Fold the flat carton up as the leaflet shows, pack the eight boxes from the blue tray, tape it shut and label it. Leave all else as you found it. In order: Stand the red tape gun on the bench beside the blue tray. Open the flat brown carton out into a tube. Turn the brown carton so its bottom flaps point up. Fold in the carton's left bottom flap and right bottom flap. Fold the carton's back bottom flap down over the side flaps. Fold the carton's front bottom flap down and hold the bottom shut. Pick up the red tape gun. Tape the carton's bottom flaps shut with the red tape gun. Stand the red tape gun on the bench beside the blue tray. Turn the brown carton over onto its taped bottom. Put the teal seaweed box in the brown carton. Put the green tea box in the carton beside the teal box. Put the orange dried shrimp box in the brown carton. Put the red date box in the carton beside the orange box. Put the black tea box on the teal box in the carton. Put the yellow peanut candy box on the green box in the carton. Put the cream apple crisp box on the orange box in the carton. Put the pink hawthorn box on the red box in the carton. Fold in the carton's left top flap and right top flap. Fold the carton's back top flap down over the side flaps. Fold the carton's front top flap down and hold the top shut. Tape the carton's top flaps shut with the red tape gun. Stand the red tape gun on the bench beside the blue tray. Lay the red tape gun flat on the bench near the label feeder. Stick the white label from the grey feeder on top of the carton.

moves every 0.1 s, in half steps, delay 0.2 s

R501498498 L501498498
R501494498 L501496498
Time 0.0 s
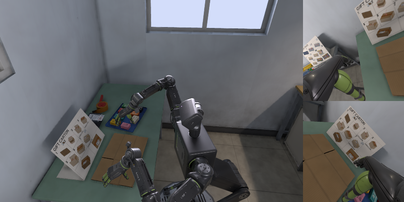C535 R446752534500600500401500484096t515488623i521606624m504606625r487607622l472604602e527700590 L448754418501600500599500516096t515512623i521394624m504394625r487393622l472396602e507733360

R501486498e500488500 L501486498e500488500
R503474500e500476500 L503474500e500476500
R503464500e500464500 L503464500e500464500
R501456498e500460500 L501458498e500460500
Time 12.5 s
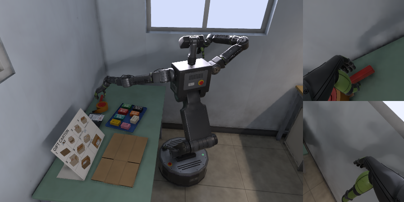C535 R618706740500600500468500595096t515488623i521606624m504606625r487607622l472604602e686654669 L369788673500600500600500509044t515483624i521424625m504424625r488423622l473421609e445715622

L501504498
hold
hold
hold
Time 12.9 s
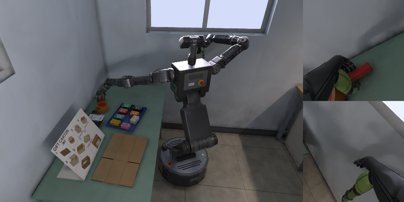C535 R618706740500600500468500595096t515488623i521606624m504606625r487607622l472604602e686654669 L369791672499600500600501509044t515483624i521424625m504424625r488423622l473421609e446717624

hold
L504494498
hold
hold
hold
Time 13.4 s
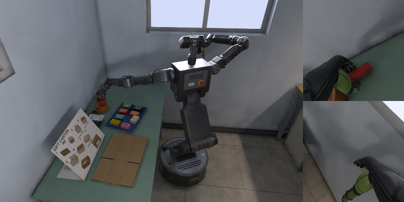C535 R618706740500600500468500595096t515488623i521606624m504606625r487607622l472604602e686654669 L369791672499600500600501509044t515483624i521424625m504424625r488423622l473421609e445717623

Lt500495500i500505500m500505500r500505500l500505500
L501496498
Li500505500m500505500r500505500l500505500
Lt500497500i500505500m500505500r500505500l500505500
Lt500497500i500505500m500505500r500505500l500505500
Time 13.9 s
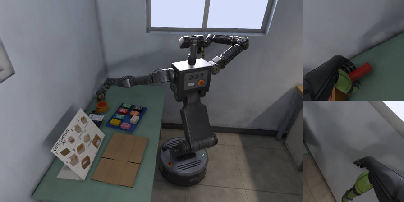C535 R618706740500600500468500595096t515488623i521606624m504606625r487607622l472604602e686654669 L369791672499600500600501509035t515479624i521429625m504429625r488427622l473426609e445717623

Li500505500m500505500r500505500l500505500
Lt500497500i500505500m500505500r500505500l500505500
Lt500497500i500505500m500505500r500505500l500505500
Lt500497500i500505500m500505500r500505500l500505500
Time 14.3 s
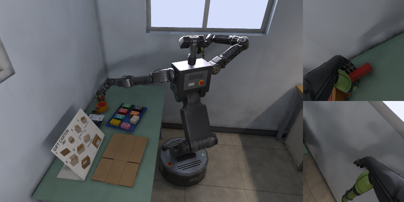C535 R618706740500600500468500595096t515488623i521606624m504606625r487607622l472604602e686654669 L369791672499600500600501509026t515476624i521434625m504434625r488433622l472432609e445717623

Lt500497501i500505500m500505500r500505500l500505500
Lt500496501i500505500m500505500r500506500l500505500
Lt500501500i500506500m500500499r500500499l500505500
Lm500499499r500499499l500499500
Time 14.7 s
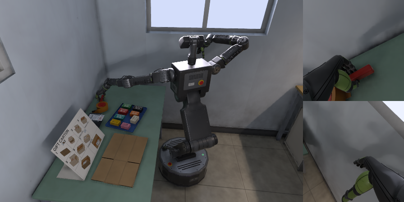C535 R618705740500600500468500595096t515488623i521606624m504606625r487607622l472604602e686654669 L369791672499600500600501509020t515474625i521440626m504439626r488438622l472437609e445717623

Lt501480494i500508497m500505498r500503499l501501500
Lt504462486i499515493m500510497r500503499l501502499
Lt507450475i498522488m500514494r501505498
Lt506453476i498523488r501506498
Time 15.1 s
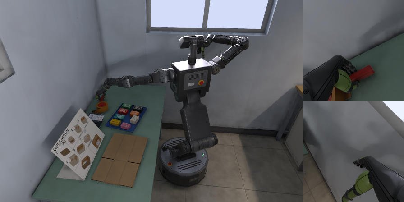C535 R618706740500600500468500595096t515488623i521606624m504606625r487607622l472604602e686654669 L369791672499600500600501509017t515473624i521442626m504440625r487439622l473438609e445717623

Li498525488m501514494
hold
L503496497
Li499526487m501515493r500506498
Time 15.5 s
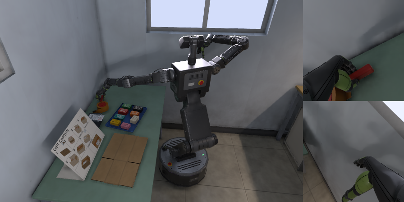C535 R618706740500600500468500595096t515488623i521606624m504606625r487607622l472604602e686654669 L369791672499600500600501509015t516471624i520441626m503440625r488439621l472439609e445717623

L501496498
hold
L503494500
hold
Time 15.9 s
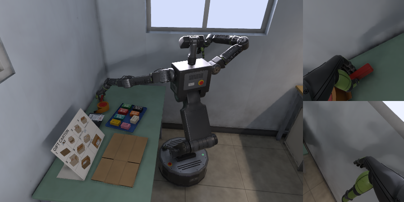C535 R618705740500600500468500595096t515488623i521606624m504606625r487607622l472604602e686654669 L369791672499600500600501509015t516471624i521441626m503440625r487440621l473440609e445716623

hold
L510496501500506500500
L526496504500520500500e487484468
L537496505500530500500
L541496504500536500500
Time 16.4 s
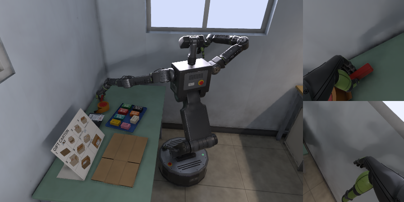C535 R618706740500600500468500595096t515488623i521606624m504606625r487607622l472604602e686654669 L370791673499600500600501505015t516471624i521441626m503441625r487440621l473440609e444715619

L544496501500536500500
L544496498500536500500t502456477i498527487
L542496497498536499500
L542496494498536499500
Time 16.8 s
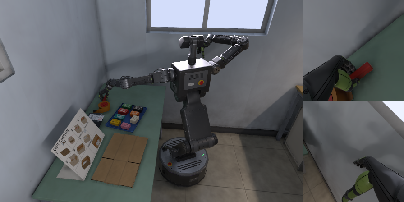C535 R618705740500600500468500595096t515488623i521606624m504606625r487607622l472604602e686654669 L379791673499600500598501479015t518471624i521440626m503441625r487442621l473441608e442711608

L543496492500536500500
L542496488500536500500
L541496485500536500500
L538496483500536500500t500455477i497528486m502514493
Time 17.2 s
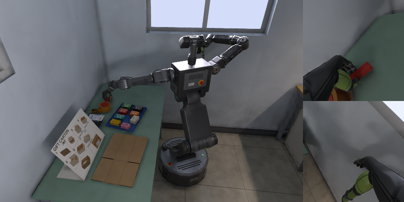C535 R618706740500600500468500595096t515488623i521606624m504606625r487607622l472604602e686653669 L388791672499600500588501453015t518471624i522440626m503442625r487442621l473441608e442707599

L538496480500536500500
L538496477500536500500
L536496476500536500500
L535498474498538499500t499456477
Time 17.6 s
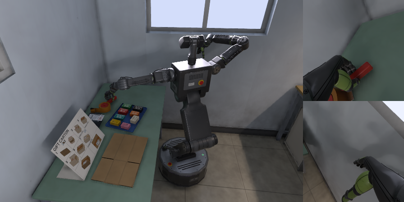C535 R618706740500600500468500595096t515488623i521606624m504606625r487607622l472604602e686653669 L397791668499600500573500431015t518471624i522440626m503442625r487442621l473441608e442702591

L527498478500530500500
L513496488500514500500
hold
hold
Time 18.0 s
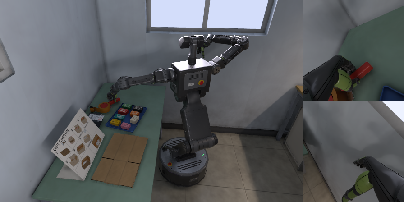C535 R618705740500600500468500595096t515488623i521606624m504606625r487607622l472604602e686653669 L403791663499600500555501416015t518471624i521440626m503442625r487442621l473441608e443699587

Lt498456477m501515492r501503499
hold
Lt499463484i498523490m502512494
Lt499485496i499509497m502505498r500501500
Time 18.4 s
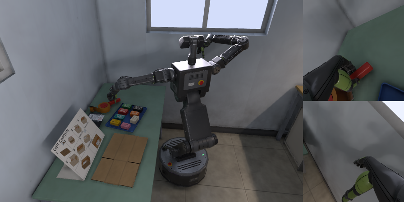C535 R618705740500600500468500595096t515488623i521606624m504606625r487607622l472604602e686653669 L403791663500600500555500416015t517471624i521441626m502442625r488442621l473441608e443699587

Lt500501500i499499500m501499500r499499500l500499500
Lt500502500i499497500m499497500r499497500l500497500
Lt500504499i500495500m499495500r500495500l500494500
Lt499512499i500484499m500488499r500489500l500487501
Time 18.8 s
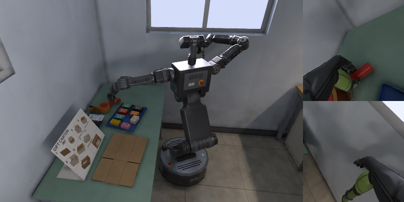C535 R618705740500600500468500595096t515488623i521606624m504606625r487607622l472604602e686654669 L403791663500600500555500416019t518474625i522439626m504440625r487441621l473440608e443699587

Lt498513499i499483499m500483500r500484500l500487501
Lt498508500i499488499m501487500r500488500l500487500
Lt498502500i499496500r500492500l500492500
Lt499498500
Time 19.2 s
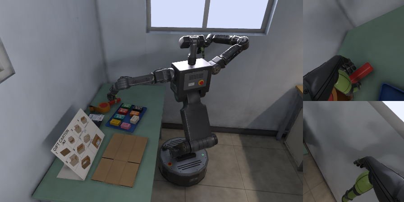C535 R618705740500600500468500595096t515488623i521606624m504606625r487607622l472604602e686654669 L403791663500600500555500416047t516486624i521423625m503424625r487426621l473425609e443699587

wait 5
L503496500
L502494501
L502476501
L501456498
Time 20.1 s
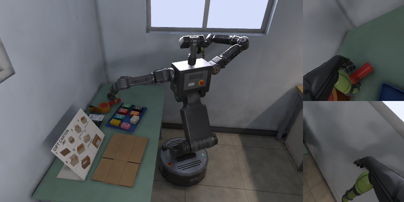C535 R618705740500600500468500595096t515488623i521606624m504606625r487607622l472604602e686654669 L403790663500600500555500416046t515484624i521422625m504423625r487423621l473421609e443699587

L503446497
L503444500
L503444500
L501448498
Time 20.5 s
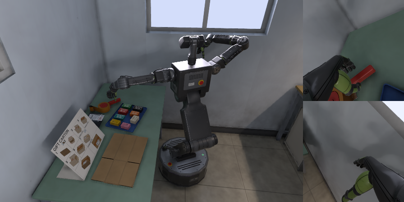C535 R618705740500600500468500595096t515488623i521606624m504606625r487607622l472604602e686653669 L403782663500600500555500416046t515484624i521422625m504423625r487423621l473421609e444695583

L501466498
hold
hold
hold
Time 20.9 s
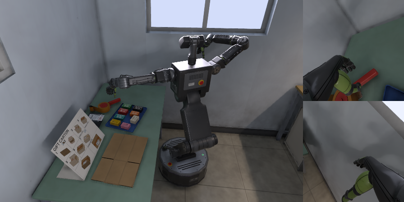C535 R618705740500600500468500595096t515488623i521606624m504606625r487607622l472604602e686653669 L403773663499600500554500416046t515484624i521422625m504423625r487423621l473421609e445693580

hold
hold
L502500501
hold
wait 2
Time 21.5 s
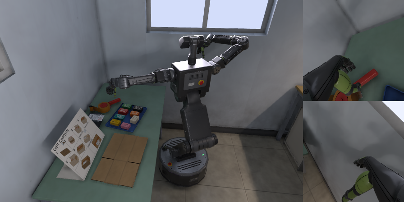C535 R618705740500600500468500595096t515488623i521606624m504606625r487607622l472604602e686653669 L403773663500600500554500416046t515484624i521422625m504423625r487423621l473421609e445693581

L501474498
L501448498
L503438500
L503444500
L502464501
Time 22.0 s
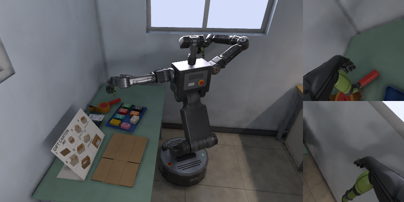C535 R618705740500600500468500595096t515488623i521606624m504606625r487607622l472604602e686653669 L403767663499600500554500416046t515484624i521422625m504423625r487423621l473421609e446691578

L502486501
hold
hold
B500500501
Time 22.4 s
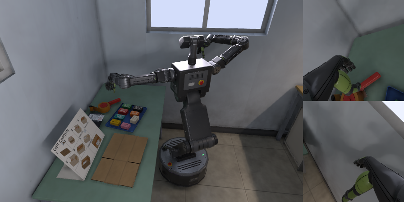C535 R618705740500600500468500595096t515488623i521606624m504606625r487607622l472604602e686653669 L403761663500600500554500416046t515484624i521422625m504423625r487423621l473421609e446690577

L501498498 B500500505
B500500510
B499499516
B499499521
B499499527
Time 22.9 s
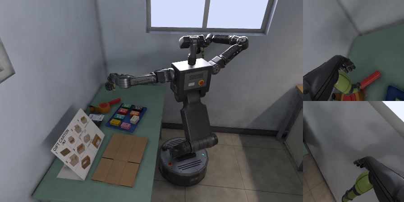C535 R615705741500600500466500594096t515488623i521606624m504606625r487607622l472604602e685654672 L402761660500600500556500417046t515484624i521422625m504422625r487423621l473421609e447690573

B500499531
B499499536
B499498541
B499498546
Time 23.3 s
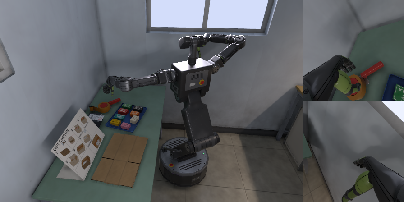C535 R605705743500600500458500591096t515488623i521606624m504606625r487607622l472604602e679654682 L399761644500600500563500422046t515484624i521422625m504422625r487423621l473421609e452690562

B499498550
B499498555
B499498559
B498498563
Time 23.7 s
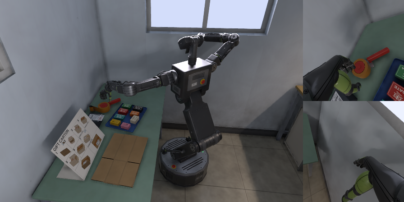C535 R587705746500600500446500584096t515488623i521606624m504606625r487607622l472604602e669653697 L398761619500600500574500432046t515484624i521422625m504422625r487423621l473421609e463690544

B498498566
B498497569
B499497572
B499497575
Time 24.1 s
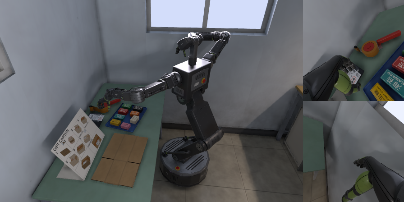C535 R562705746500600500430500572096t515488623i521606624m504606625r487607622l472604602e652653714 L401761583500600500585500448046t515484624i521422625m504422625r487423621l473421609e480690522

B498497578
B498497580
B498497582
B498497582
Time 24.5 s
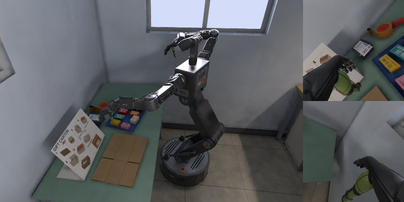C535 R533706739500600500416500554096t515488623i521606624m504606625r487607622l472604602e628653729 L415761544500600499595500469046t515484624i521422625m504422625r487423621l473421609e506690502

B498497584
B498497585
B498497586
B498497586
